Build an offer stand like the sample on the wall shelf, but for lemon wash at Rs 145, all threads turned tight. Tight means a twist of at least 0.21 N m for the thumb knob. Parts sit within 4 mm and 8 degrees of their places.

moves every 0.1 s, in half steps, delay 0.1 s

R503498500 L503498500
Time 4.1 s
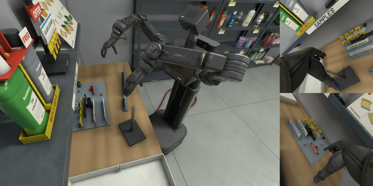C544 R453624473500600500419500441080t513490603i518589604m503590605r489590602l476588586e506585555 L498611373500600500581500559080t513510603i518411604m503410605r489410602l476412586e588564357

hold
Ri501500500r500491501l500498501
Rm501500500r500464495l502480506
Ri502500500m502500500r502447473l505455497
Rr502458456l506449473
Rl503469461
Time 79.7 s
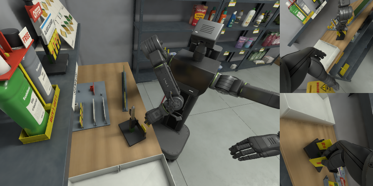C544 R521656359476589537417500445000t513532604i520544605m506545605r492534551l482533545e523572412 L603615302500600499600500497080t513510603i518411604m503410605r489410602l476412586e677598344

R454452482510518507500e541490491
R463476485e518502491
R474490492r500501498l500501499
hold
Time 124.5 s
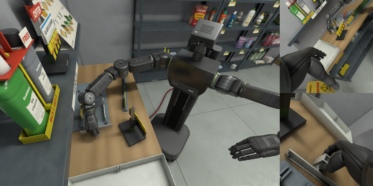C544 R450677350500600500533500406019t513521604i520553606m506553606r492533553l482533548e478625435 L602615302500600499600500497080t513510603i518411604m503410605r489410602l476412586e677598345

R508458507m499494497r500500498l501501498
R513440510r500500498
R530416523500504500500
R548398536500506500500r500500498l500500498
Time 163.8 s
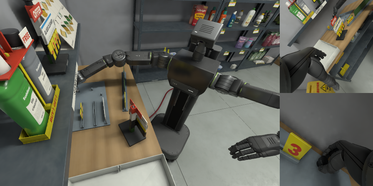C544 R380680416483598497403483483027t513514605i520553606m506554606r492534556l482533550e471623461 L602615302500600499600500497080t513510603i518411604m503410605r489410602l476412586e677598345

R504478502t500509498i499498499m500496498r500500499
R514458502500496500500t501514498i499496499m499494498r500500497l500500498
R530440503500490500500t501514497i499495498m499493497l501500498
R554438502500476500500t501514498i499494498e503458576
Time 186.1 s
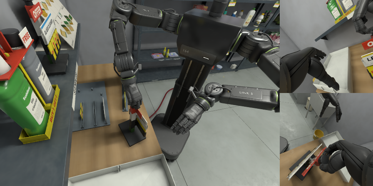C544 R500621358491598517541519411025t512520604i520557605m505558605r492534551l482533545e479542436 L548621331459589480559543568080t513510603i518411604m503410605r489410602l476412586e648569329

R498500501499632498500e508480494
R498500501497638500500t502512497r500500498l500501498e496518495
R496498501497644500500
R494498502497648502500
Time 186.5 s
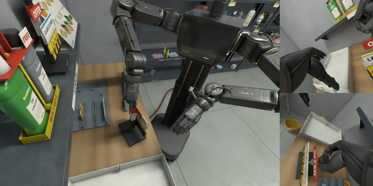C544 R500621357506598518466519408025t511520604i520557605m505558605r492534548l482535543e480540436 L548621331459589480559543568080t513510603i518411604m503410605r489410602l476412586e648569329

R495498504497648502500t504512497r499501499l500501499
R498498504500646503500e541492428
R498500504500646503500e555478420
R499500506501644502500e571462415
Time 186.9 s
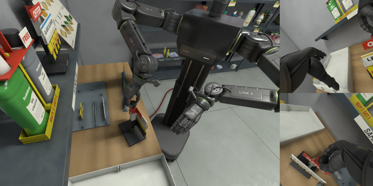C544 R500621358517598506408518465025t512519604i520556605m505558605r491535548l482536543e485539426 L548621331459589480559543568080t513510603i518411604m503410605r489410602l476412586e648569329

R499498506500612503500m500495499r500501499e560470434
R501498504501566502500
R500498503500528500500
hold
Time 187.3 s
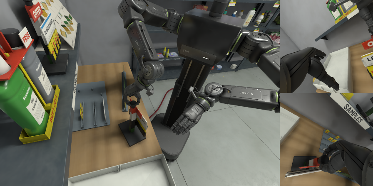C544 R499621358517599498402517513025t512520604i520556605m505558605r491535547l482536542e493535418 L548621331458589480559543568080t513510603i518411604m503410605r489410602l476412586e648569329

hold
hold
R501498502t502508498i499496499m500497499
R501498502500492500500t501502500i500499500m500499500
R503498500500454500500t500499500i500501500m500501500
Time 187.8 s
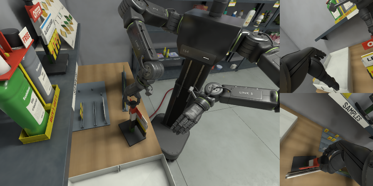C544 R499621358517599498402517513026t512519604i520557606m505558605r491535547l482536542e493535418 L548621331459589480559543568080t513510603i518411604m503410605r489410602l476412586e648569329

R503498500500408500500t500499500i500501500m500501500
R504500499502374499500t500498500i500502500m500502500e449518562
R504498502500360500500t500498500i500503500m500502500e439534575
R504498502499356498500t500496500i500504500m500504500e436548581
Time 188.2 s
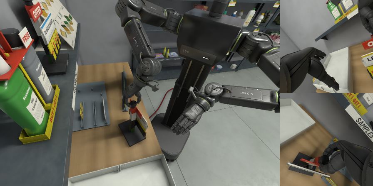C544 R500621357515598509413518454031t512517604i520559606m505561605r491535547l482536542e486537426 L548621331458589480559543568080t513510603i518411604m503410605r489410602l476412586e648569329

R502498503499356498500t500498500m500504500
R502500503499356498500i500504500r500499502l500499501
R504498502497356500500i500502500m500501500r500499505l500498504
R504498502497356500500r500499504l500499503
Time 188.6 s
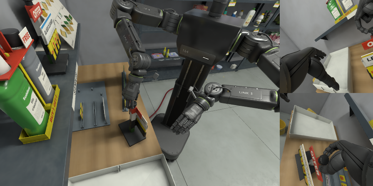C544 R500621358504598519477519405037t512514604i520564606m505564605r491534549l481534544e479543437 L548621331459589480559543568080t513510603i518411604m503410605r489410602l476412586e648569329

R503498500497356500500l501499505
R503498500499356498500r500500502l500500503
R502498503500354497500l500500502
R504498505500354497500r500500502l500500501
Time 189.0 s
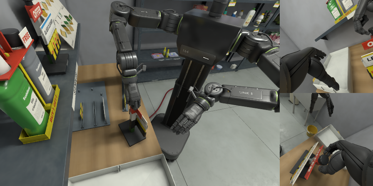C544 R500620358489598516556519419037t512514604i520564606m505564605r491534552l481534548e476552439 L548621331459589480559543568080t513510603i518411604m503410605r489410602l476412586e648569329

R505500506499354496500r500500502e521542441
R505500506499354496500e531524431
R504498505499362498500r500500502l501500501e539498422
R504496502499400498500
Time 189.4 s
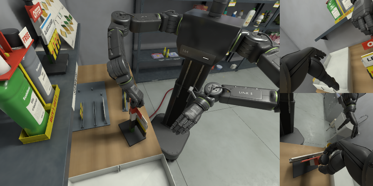C544 R500621358483598503598517488037t512514604i520564606m505564605r492534554l482534549e480557429 L548621331459589480559543568080t513510603i518411604m503410605r489410602l476412586e648569329

Re522490463
Rl500499501
hold
hold
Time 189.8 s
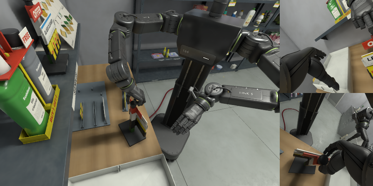C544 R500620358483599498598517511037t512514604i520564606m505564605r492534555l482533550e483556425 L548621331459589480559543568080t513510603i518411604m503410605r489410602l476412586e648569329

hold
R502500503t500505500i499494500m500495500
R504502505e504492495
Rt500505500i500493500m500495500
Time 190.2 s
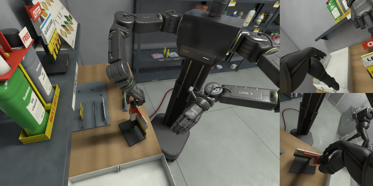C544 R500621358483598499598517511030t512518604i520559606m505561605r492534555l482533550e483555425 L548621331459589480559543568080t513510603i518411604m503410605r489410602l476412586e648569329

R501500504t500504500i500493500m500494500
Rt501499500i500499500
R500498503500506500500t501502499i500497499m500499499
R498500501498546501500t501508498i499495498m500498498r500500499l500500499
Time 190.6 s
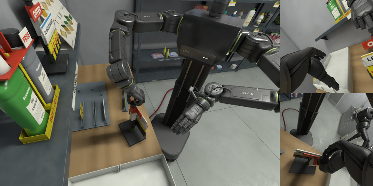C544 R501621358483598499598517510028t512517605i520557606m505558606r492534555l482533550e483554425 L548621331458589480559543568080t513510603i518411604m503410605r489410602l476412586e648569329

R500500500498592501500t501513498i499492498m500496498r500500497l501500498e479480541
R499498498498626501500t501511498i499493498
R499498498500640500500t501511498i499492498m500495499l501500498
R499498498499644498500t502511497m499494498r500500498l501500498
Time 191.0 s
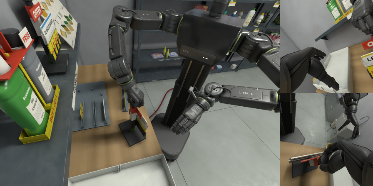C544 R500621358483598509586519452025t511520604i521557606m506558605r492534553l483533548e479550433 L548621331458589480559543568080t513510603i518411604m503410605r489410602l476412586e648569329

R497500500497646500500r500500498e499440531
R497498500497640500500t503511498r500500498l500500498
R497498500497634500500e519438495
R498498501497632500500r500500498l500500498e508480494
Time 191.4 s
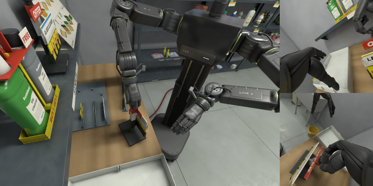C544 R500621358495598518523519405025t512520604i521557606m505558605r492534551l482533546e480539436 L548621331458589480559543568080t513510603i518411604m503410605r489410602l476412586e648569329

R497498502497636500500e496518495
R494498502497642502500
R494498502497646502500r500501498l500501499
R495498504498646504500
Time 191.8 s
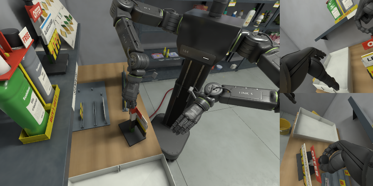C544 R500621358510598516447519417025t512519604i521557606m505558605r492534549l482533544e481540434 L548621331459589480559543568080t513510603i518411604m503410605r489410602l476412586e648569329

R498498504500646503500e541494428
R498500504500646503500e552484423
R498500507500644503500e570464417
R499498506500612503500t503512497m500496499r500501499l500501499e560470434
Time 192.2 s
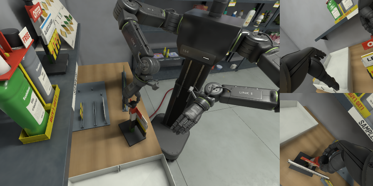C544 R499621358518598503403518485025t512519604i521556605m505557605r492534548l482534544e488538422 L548621331459589480559543568080t513510603i518411604m503410605r489410602l476412586e648569329

R501498504500566503500
R500498503
R500498503
hold
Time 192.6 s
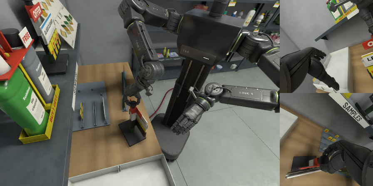C544 R499621358517599498402517514025t512519604i521556605m505557605r492535547l482535543e493535418 L548621331458589480559543568080t513510603i518411604m503410605r489410602l476412586e648569329

hold
Rt502508499i499495499m500497499
R502498503500492500500t500502500i500499500m500499500
R501498502500454500500t500499500i500501500m500501500
R503498500502408499500t500499500i500501500m500502500
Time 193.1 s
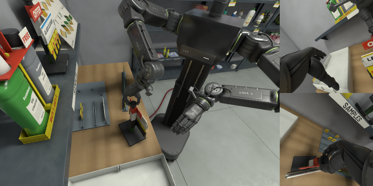C544 R499621358517599499402517507027t512518605i521557606m505558605r492535547l482535543e492535418 L548621331459589480559543568080t513510603i518411604m503410605r489410602l476412586e648569329

R504500499502374499500t500498500i500502500m500502500e447520563
R504498502500360500500t500497500i500503500m500503500e437536576
R504498502499356498500t500496500i500504500m500504500e435554580
R501498502499356498500t500498500
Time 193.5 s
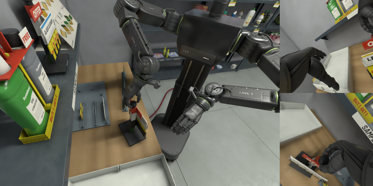C544 R500621358513598512425518437033t512515605i521561606m505562605r492535547l482535543e483539429 L548621331458589480559543568080t513510603i518411604m503410605r489410602l476412586e648569329

R502500503499354498500i500504500r500500502l500500502
R504500502499354498500t501500500i499502500r500499503l500499503
R504498502497356500500r500499506l500498505
R503498500497356500500
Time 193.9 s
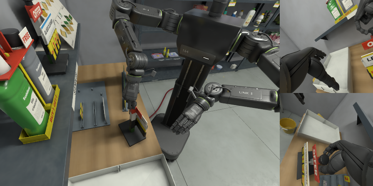C544 R500621358500598519498519402037t512514604i520564606m505564605r492534550l482533546e478545439 L548621331459589480559543568080t513510603i518411604m503410605r489410602l476412586e648569329

R501498502499356498500l500500502
R502498503500356497500m501500500r500500502l501500501
R504498505499354496500l501500501e509556463
R505498506498354497500r500500502e519542445
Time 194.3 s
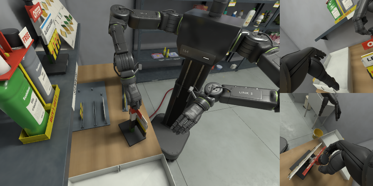C544 R500621358486598513571519433037t512514604i520564606m505564605r492534554l482533549e477555437 L548621331459589480559543568080t513510603i518411604m503410605r489410602l476412586e648569329

R506498505498352497500l500500501e531524431
R505498504499360498500l500500501e541498421
R504498502499400498500
hold
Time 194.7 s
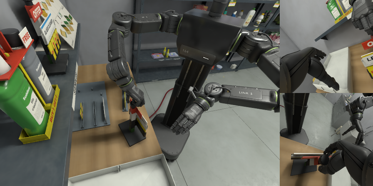C544 R500621358483598499598517503037t512514604i520564606m506564605r492534555l482533550e482556427 L548621331459589480559543568080t513510603i518411604m503410605r489410602l476412586e648569329

R501498504
R499500506501496502500
hold
hold
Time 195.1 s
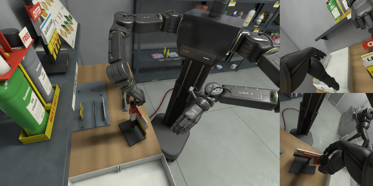C544 R500621358483598498598517511037t512514604i520564606m506564605r492534555l482533550e482556425 L548621331459589480559543568080t513510603i518411604m503410605r489410602l476412586e648569329

hold
R501498504t500505500i500494500m500495500e504490495
hold
R500498507t500505500i500493500m500495500
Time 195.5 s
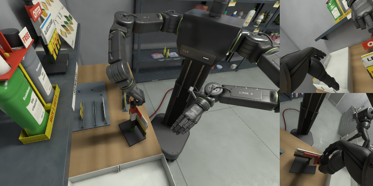C544 R500621358483598499598517511030t512518605i520560606m506560605r492534555l482533550e483555425 L548621331459589480559543568080t513510603i518411604m503410605r489410602l476412586e648569329

Rt500505500i500493500m499500500
Rt501500500i500497500m500499500
R500500503500508500500t501504499i500497499m500497499
R500500500500546500500t501509498i499495498m500494498r500500497l500500498
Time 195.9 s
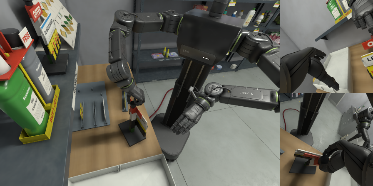C544 R500621359483598499598518510027t513519605i520557606m505560606r492534555l482533550e483554425 L548621331458589480559543568080t513510603i518411604m503410605r489410602l476412586e648569329

R500500500498592501500e479482541
R499498498498626501500i499494499l501500498
R499498498498642501500t501509498i499493498m500494498r500500498l501500498e482450552
R496500498499646498500t501510498i499492498m500493498r500500498
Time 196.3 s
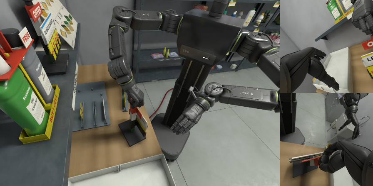C544 R500621358483598509586519452025t512520604i520557606m506559605r492534552l483533547e479550433 L548621331458589480559543568080t513510603i518411604m503410605r489410602l476412586e648569329

R496500498497646500500t501511498m500492498r500500498l500500498e499440531
R496498498497640500500r499500498l500500498
R496498501497632500500r499500498e517440499
R494500502497632500500t501511497r500500498l500501498e508478497
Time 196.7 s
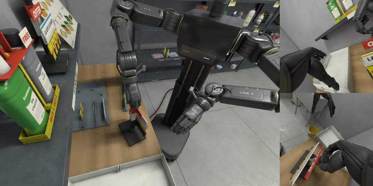C544 R500621358495598518523519405025t513520605i521557606m506559605r492534550l482533545e480539436 L548621331458589480559543568080t513510603i518411604m503410605r489410602l476412586e648569329

R494500502497636500500e496518495
R492498503497642502500
R491498504497646502500r500501499l500501499
R492498506497646502500
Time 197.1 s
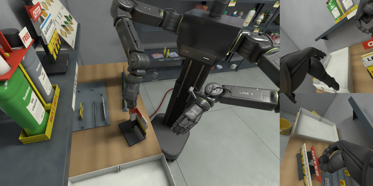C544 R500621358510598516447519417025t514520604i521557606m506559605r492534548l482534544e481540434 L548621330459589480559543568080t513510603i518411604m503410605r489410602l476412586e648569329

R495498506500646503500e539494432
R495500506500646503500e552484423
R496500508501644502500m499494498r499501499e568468415
R496498508500612503500e559468435
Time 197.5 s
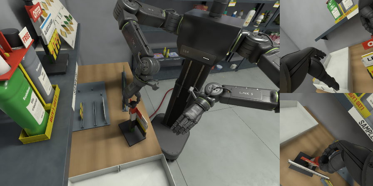C544 R499621358518598503403518485025t514519604i521556605m506558605r492535548l482535543e488538422 L548621330458589480559543568080t513510603i518411604m503410605r489410602l476412586e648569329

R498498507500566503500e540478460
hold
R499498506
hold
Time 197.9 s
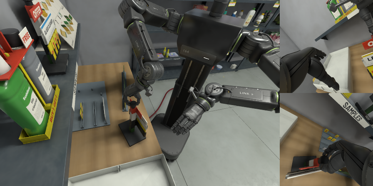C544 R499621358517599498402517514025t513519604i520555605m505558605r491536547l482535543e493535417 L548621330458589480559543568080t513510603i518411604m503410605r489410602l476412586e648569329

R499498506
Rt500508498i499496499m500497499
Rt500502500i500499500m500499500
R502498506500484500500t500499500i500501500m500501500
R501498504500442500500t500499500i500502500m500502500
R502498503499398498500t500498500i500502500m500502500
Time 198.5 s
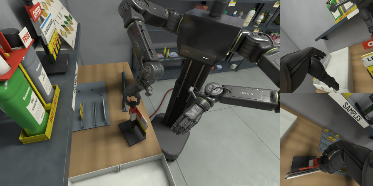C544 R499621358517599499402517510028t514517605i521557606m505558605r491536547l482535543e492535419 L548621330458589480559543568080t513510603i518411604m503410605r489410602l476412586e648569329

R503500500500370497500t500498500i500502500m500503500e441528568
R503498500499358498500t500496500i500504500m500504500e432550579
R503498500500356500500t500498500e435558583
R501498502498354501500
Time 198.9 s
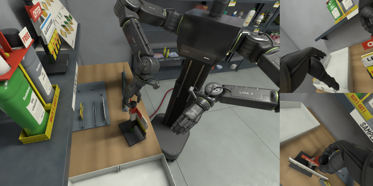C544 R500621358514598511421518442034t513514605i521561606m505562605r491536547l482535543e482540431 L548621331458589480559543568080t513510603i518411604m503410605r489410602l476412586e648569329

R503498500497354500500i500503500r500498502l500499502
R504498502499354498500t499501500i499502500r500498505l500499504
R506496501499356498500
R503496500497356500500l500500503
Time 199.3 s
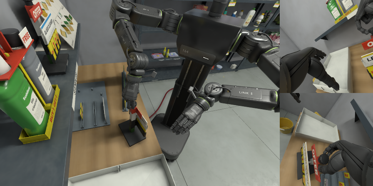C544 R500621358501598519491519402036t513514604i520564606m505563605r491534551l482534546e477545439 L548621331459589480559543568080t513510603i518411604m503410605r489410602l476412586e648569329

R503496500496356498500r500500502
R502498503498354497500e502558476
R504498505498354497500r500500502l501500501
R504498505499352498500e522538440
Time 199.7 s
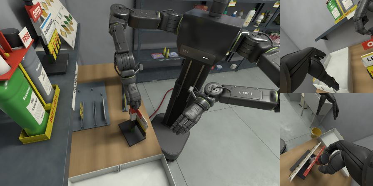C544 R499621358487598514567519428036t513515605i520564606m505564605r491534553l481534548e477555437 L548621331459589480559543568080t513510603i518411604m503410605r489410602l476412586e648570329

R506498505500354497500r500500502e533522427
R504498505500368497500l500500501e541494421
R504498505500410497500
hold
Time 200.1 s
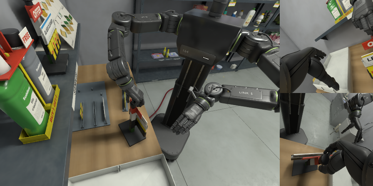C544 R500621358483598501598517499036t512515605i520564606m505564605r491534555l482534549e482556426 L548621331459589480559543568080t513510603i518411604m503410605r489410602l476412586e648570329

Rl500499501
hold
hold
R501500502t500501500i500498500m500499500l501500500
